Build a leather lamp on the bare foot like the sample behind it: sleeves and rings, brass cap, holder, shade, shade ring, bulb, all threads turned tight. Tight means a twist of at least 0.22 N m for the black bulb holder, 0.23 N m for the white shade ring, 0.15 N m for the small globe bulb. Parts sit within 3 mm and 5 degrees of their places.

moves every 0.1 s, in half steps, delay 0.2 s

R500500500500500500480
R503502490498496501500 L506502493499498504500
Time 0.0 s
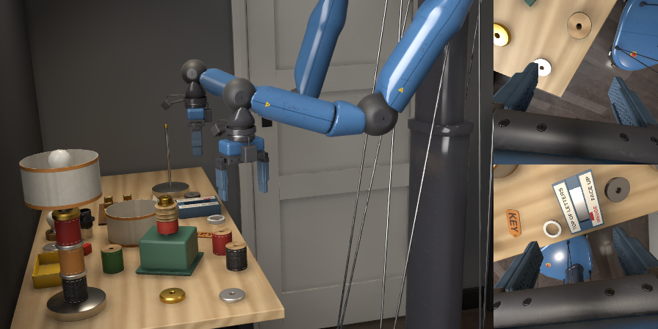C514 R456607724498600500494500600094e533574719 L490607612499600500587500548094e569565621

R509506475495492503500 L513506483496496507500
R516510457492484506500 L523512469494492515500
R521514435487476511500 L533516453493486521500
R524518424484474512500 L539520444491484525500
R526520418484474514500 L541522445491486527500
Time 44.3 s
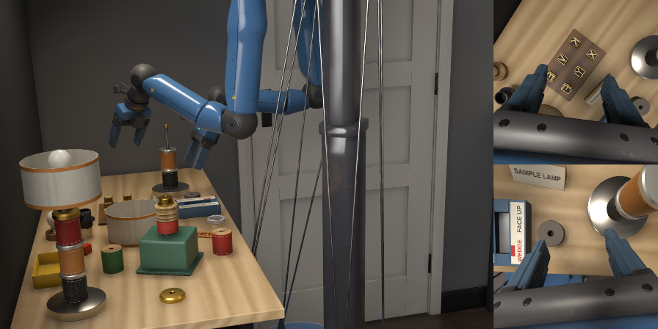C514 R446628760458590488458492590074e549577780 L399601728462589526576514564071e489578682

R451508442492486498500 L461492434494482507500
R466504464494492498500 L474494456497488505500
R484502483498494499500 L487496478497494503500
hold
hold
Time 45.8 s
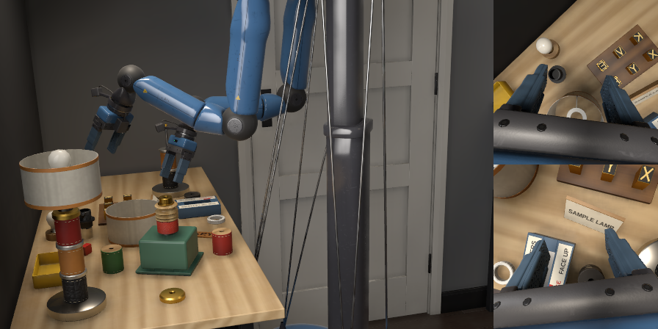C514 R433632733465590474441500580074e531577770 L390599698452587510558523578071e491577674

R502498499 B462526539
B460527540
B459527541
B460527541
B461527540
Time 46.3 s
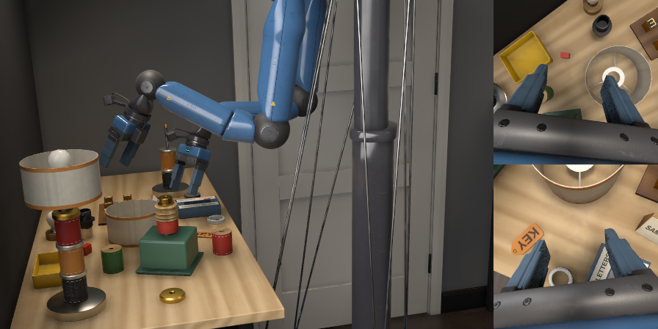C514 R447632698469590469430500572074e538577749 L408598657451587504547522586071e512577649

B463526538
B466523535
B470520530
B475517524
B481513519
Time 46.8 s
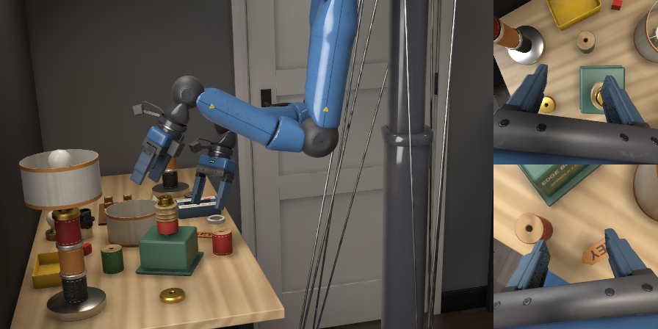C514 R467631663473590465420499560074e549577728 L435598617450587497533522592071e538577625

B488508513
B495504506
hold
hold
hold
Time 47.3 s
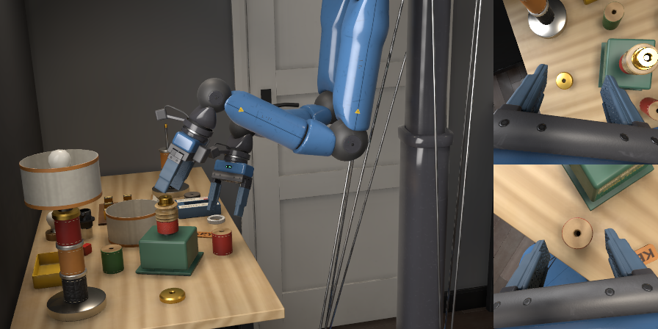C514 R477631650475590464416499555074e555577720 L448598602450587494527522594071e550577616

hold
hold
hold
hold
hold
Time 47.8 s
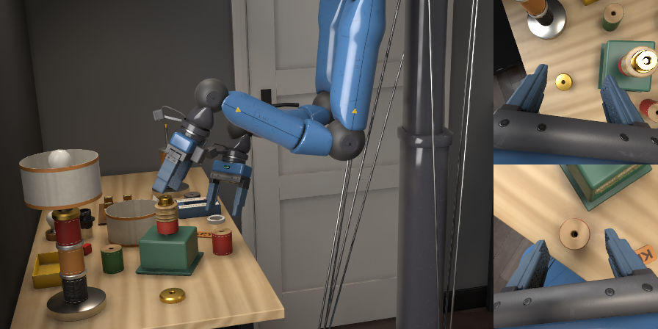C514 R476631650476590463416500555074e554577720 L447598603451587494527522594071e549577616

hold
R495518495
R493536486500498500500
R494548484
R493556486
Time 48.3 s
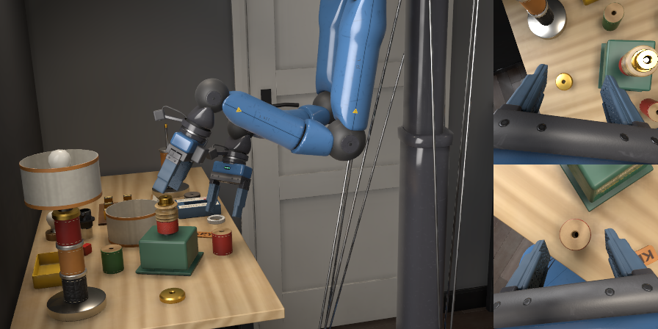C514 R476633650476590464416500555074e554577719 L447598602451587494527522594071e550577616

R494546490
R497530495
R499514498
hold
hold
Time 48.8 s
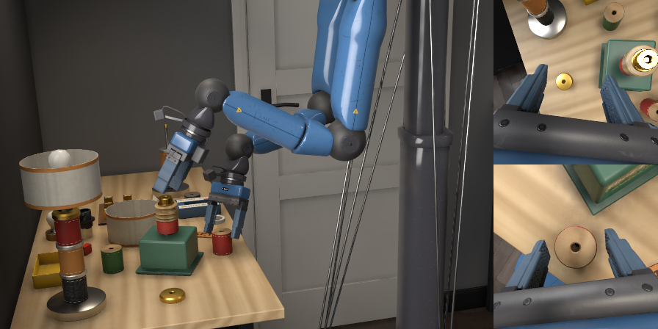C514 R474646646476590463416500554074e550577716 L447598602451587494527522594071e550577616

R500500500500500500467
R499500502
hold
hold
hold
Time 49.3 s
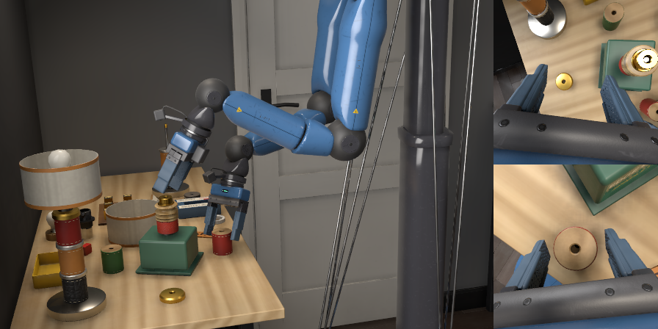C514 R474646646476590463416500554068e550577716 L447598602451587494527522594071e550577616

hold
hold
hold
R500478500
R499456504
R492442523501506498500
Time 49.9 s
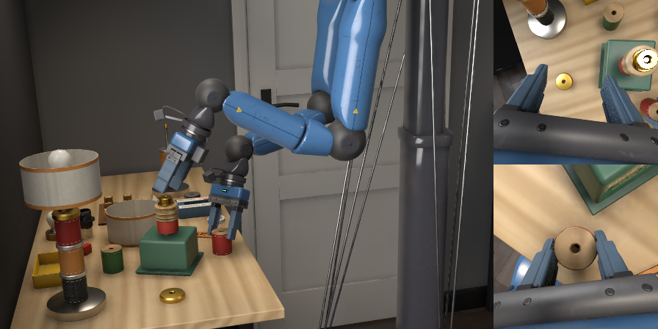C514 R474644647476590463416500554050e550577716 L447598602451587494527522594071e550577616

R484434545501512498500
R478442569502516499500
R473454586503520497500
R470460591503522497500
R470460591503522497500
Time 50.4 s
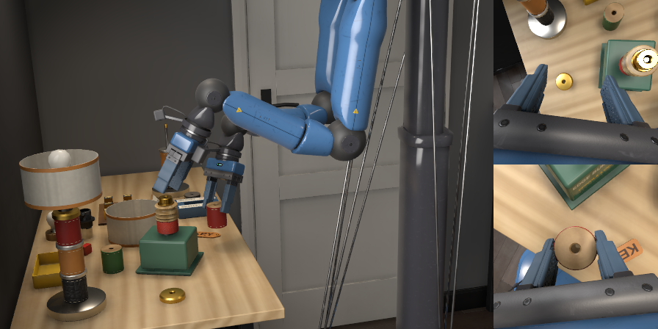C514 R470630659474591467422500562050e553577720 L447598602451587494527522594071e550577616

R470460591503524497500
R470460591502524499500
R470458591504522499500
R469458593504522499500
R467458593502524501500
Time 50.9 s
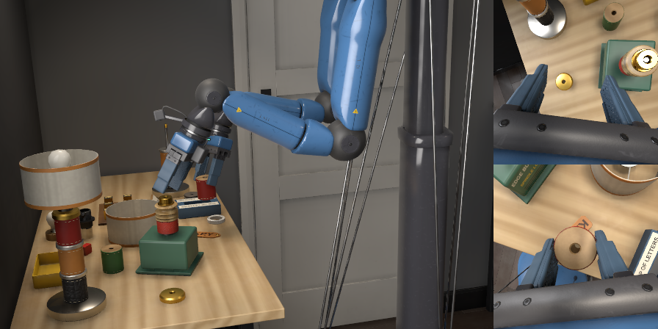C514 R462619684470592474437501578050e555578723 L447598602451587494527522594071e550577616

R468460591502524501500
R467460593502522501500
R467458593502522501500
R469458593502522501500
R470458591502522501500
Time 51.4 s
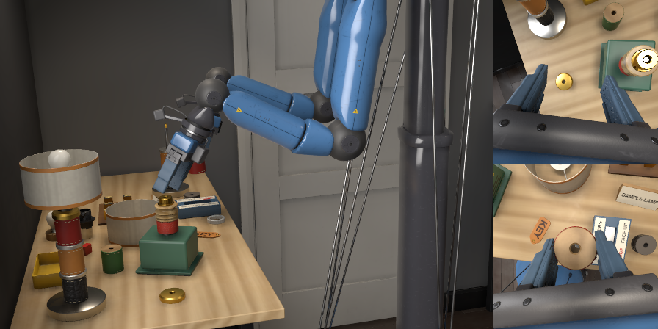C514 R454607710465592482455500589050e551577724 L447598602451587494527522594071e550577616

R470458591499524502500
R470458591499524502500
R470458591501522502500
R470458591501522502500
R470458591501522504500
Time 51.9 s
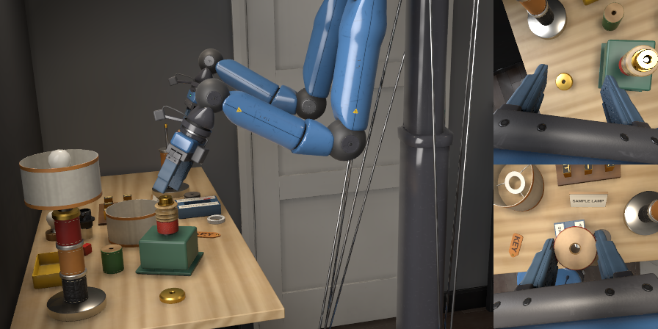C514 R446595736461592490476500597050e541576728 L447598602451587494527522594071e550577616

R470458591501522504500
R470458589499522504500
R472460584499522504500
R479468565499516502500
R486478544501510502500
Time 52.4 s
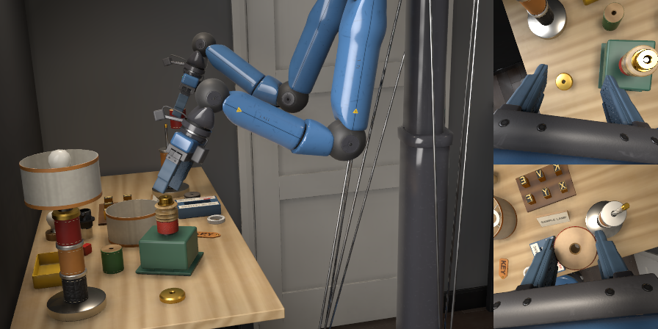C514 R438584761457590498497500600050e529571736 L447598602451587494527522594071e550577616

R494488521501506502500
hold
hold
hold
hold
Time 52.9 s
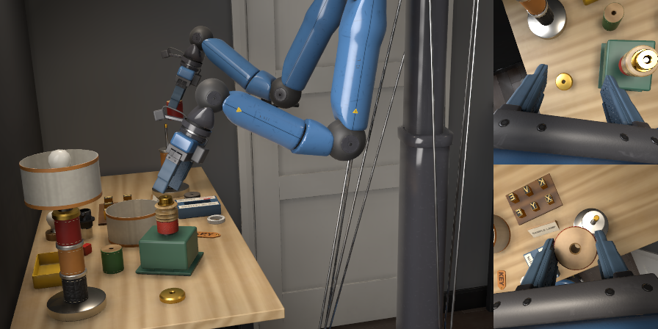C514 R435580770456590502504500600050e524568741 L447598602451587494527522594071e550577616

hold
R486500513
R472502528
R463502540
R460506543
R471516534
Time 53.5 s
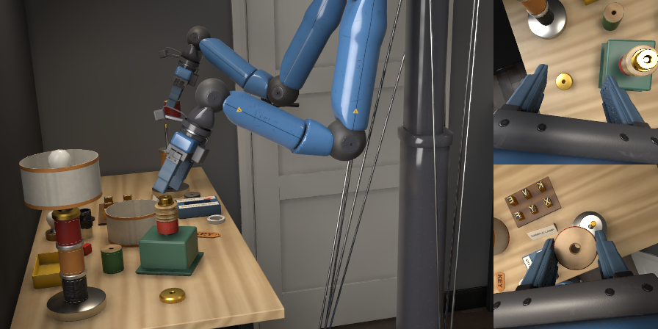C514 R432581772456590502504500600050e521567743 L447598602451587494527522594071e550577616

R485524519
R495522505
R501520498
R502522499
R502530499
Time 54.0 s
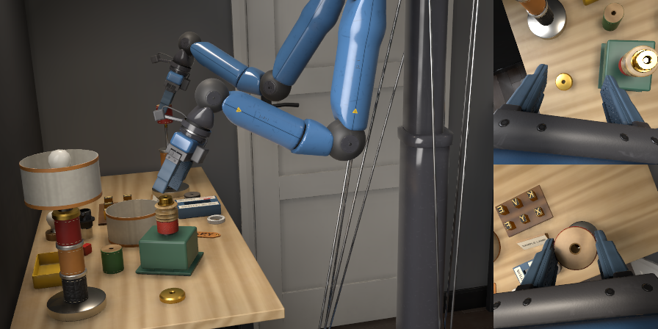C514 R425585780456590502504500600050e517564746 L447598602451587494527522594071e550577616

R500548500
R500564500
R500566500
R500558500
R500540500
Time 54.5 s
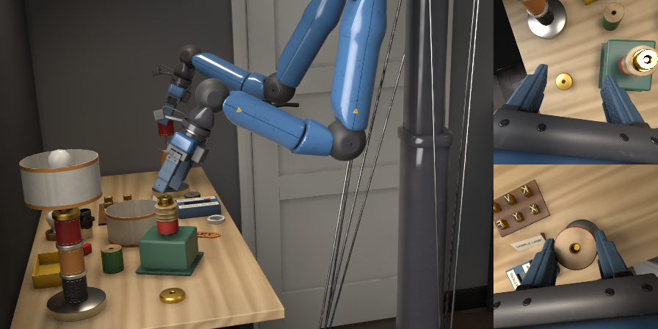C514 R425599780456590502504500600050e521566744 L447598602451587494527522594071e550577616

R500526500500500500518
R500512500
hold
hold
hold
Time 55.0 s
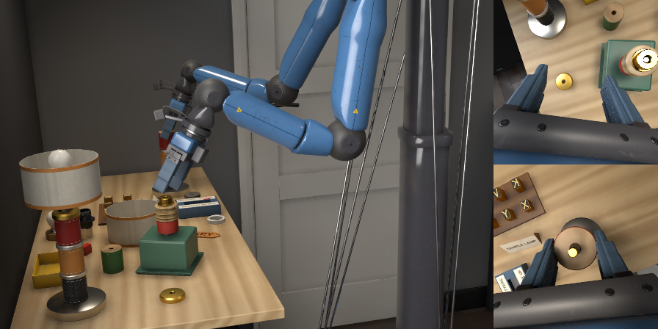C514 R425607780456590502504500600050e522567744 L447598602451587494527522594071e550577616

hold
hold
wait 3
R500498500
hold
hold
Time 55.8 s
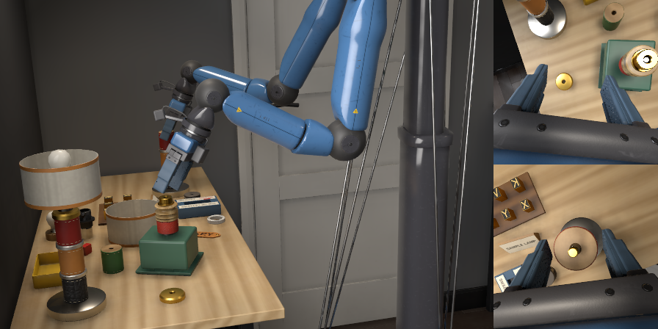C514 R425607780456590502504500600068e522567744 L447598602451587494527522594071e550577616

hold
R511480499 L501506498502498501506
R521462497 L502514494
R534452488500496500500 L503522490504496501500
R546450475502494501500 L504530486504494501500
R556468453504488501500 L505538483506492502500
R563492432504484501500 L503544482508490500500
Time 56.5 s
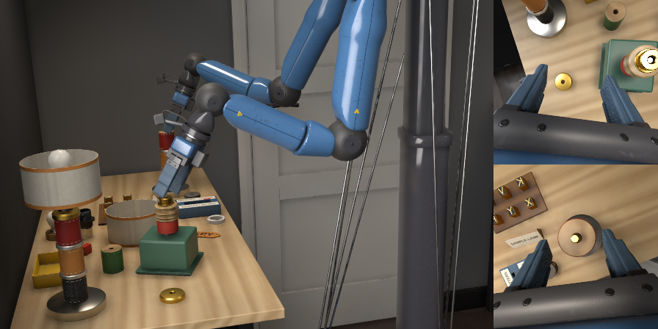C514 R430600779456590501503500600068e525568743 L447601601451587494525521595071e551577616

R566502422504482501500 L503548480508490500500
R564504420506480502500 L503548480506492502500
R564504420506480502500 L503548480506490502500
R566504422506480502500 L503548482508490500500
R566504422504482501500 L503548482508490500500
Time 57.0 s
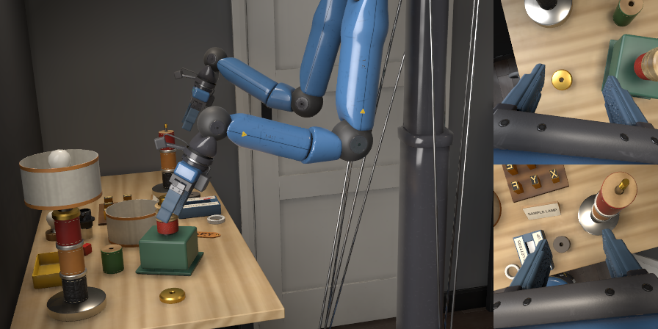C514 R446596761454589499488495599068e541575733 L448614596451587496517515597077e554578616

R566504422503482503500 L503548480508490502500
R564504422505480503500 L503550480508490502500
R564502422505480503500 L503548480506490500500
R563502424506482502500 L503546482506492500500
R563502424506482502500 L503544482506492502500
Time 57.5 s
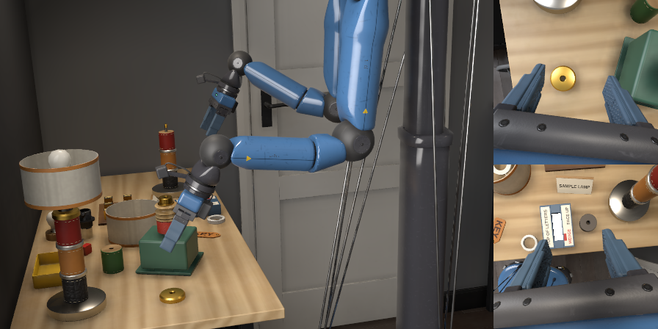C514 R464597738452588496471489595068e564578724 L448628591450587498507507599077e554578615

R563504425505482503500 L502538484506492502500
R560504429503482503500 L501530488504494499500
R547502446503486503500 L502520492502496499500
R530500464501492502500 L499512496502496501500
R513500483500496500500 L499506498
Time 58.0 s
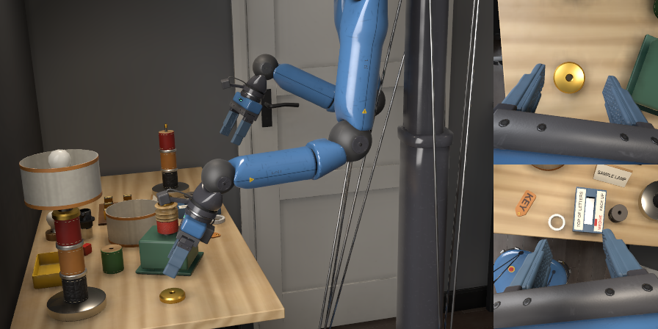C514 R482598717451587493455482588068e585575726 L449639586451587499500501600077e552577614

R503502495
hold
hold
L498516499
L493534496
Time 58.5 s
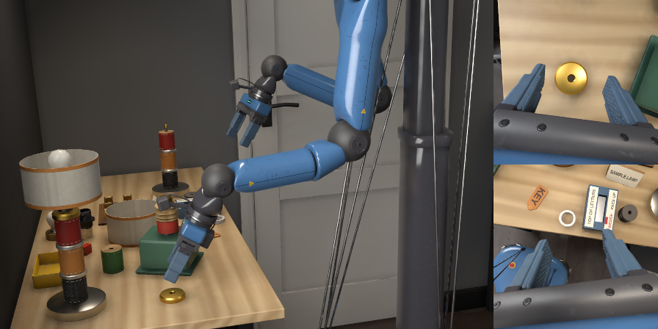C514 R486598712451587492452481586068e590573730 L449641585450587499498500600077e552577614

L488546497
L488550497
L490542499
L494528500
L498512499
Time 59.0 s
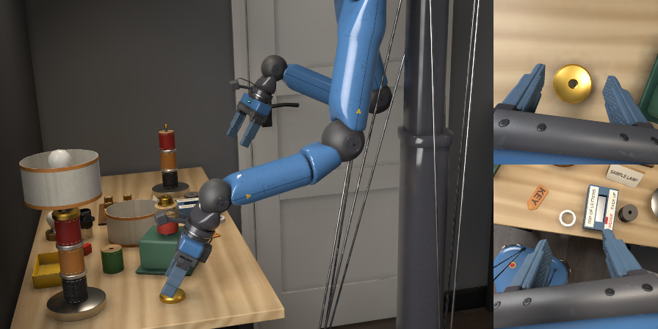C514 R486598712451587492452481586068e589573729 L447651585450587499498500600077e547577612

hold
hold
L500498500500500500469
hold
hold
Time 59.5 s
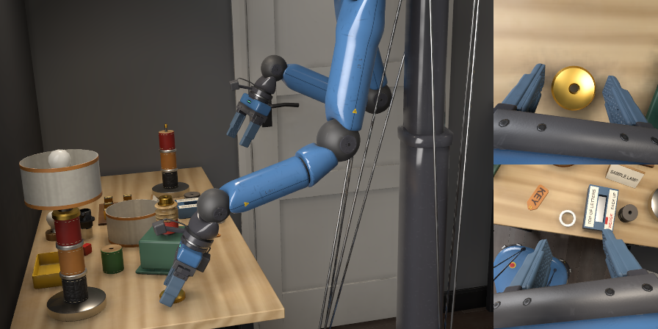C514 R486598712451587492452481586068e589573729 L446655585450587499498500600077e545577612

hold
hold
hold
hold
hold
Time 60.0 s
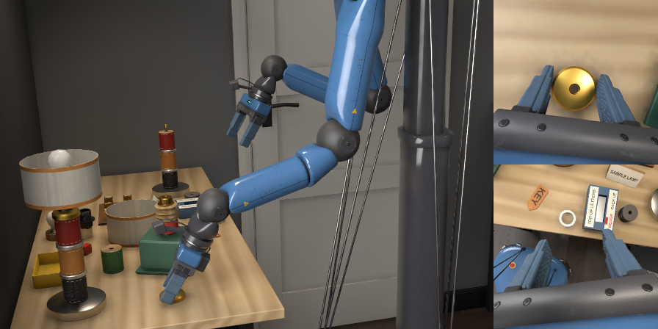C514 R486598712451587492452481586068e589573729 L446654585450587499498500600057e545577612

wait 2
L500476500
L501450504
L500428515500504500500
L499412527500510500500
L500406541500514500500
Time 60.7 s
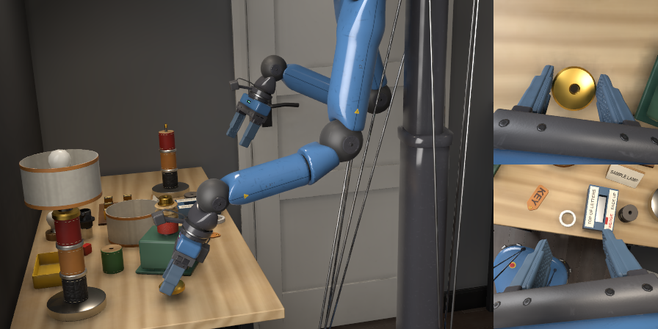C514 R486598712451587492452481586068e589573729 L446647586451587499499500600057e547577612

L498406553501516498500
L496406561501518498500
L497410565501520498500
L498416572501522498500
L498420578500524500500
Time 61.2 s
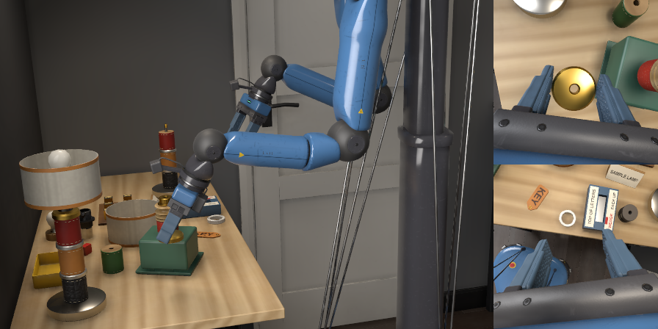C514 R486598712451587492452481586068e589573729 L446621599452587506513501599057e551577615

L500434589500528500500
L499452599500532500500
L497466607502534501500
L498476611502536499500
L498472609502534501500
